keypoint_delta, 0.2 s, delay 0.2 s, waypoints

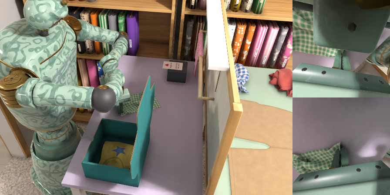R -131 926 942, 5 100 1, -96 5 -27, 4. L -170 918 1035, 5 100 -6, -97 3 -22, 4. Base. Camera 944, 0 66 75, 100 0 0

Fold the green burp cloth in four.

R509486502504499500495499497 L510486503505500500496500498 B499499500
